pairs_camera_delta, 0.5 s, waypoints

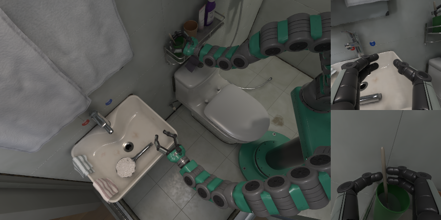R 33 -369 1029, -82 -47 32, 50 -87 -1, 6, tips 0 -15 130, 12 9 131, -12 9 131. L -19 125 970, -62 -70 35, 78 -49 39, 32, tips 0 25 145, 12 -24 147, -12 -24 147. Camera 1870, -9 -38 -92

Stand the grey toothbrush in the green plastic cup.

R: position x=+20 y=+12 z=-16 rotation rx=-1.8 ry=+2.0 rz=-0.7 grip=+30 thumb thumb_x=+0 thumb_y=-16 thumb_z=+0 index index_x=+0 index_y=+19 index_z=+0 middle middle_x=+0 middle_y=+19 middle_z=+0 | L: position x=+0 y=+0 z=+0 grip=+1 thumb thumb_x=+0 thumb_y=+0 thumb_z=+0 index index_x=+0 index_y=+0 index_z=+0 middle middle_x=+0 middle_y=+0 middle_z=+0
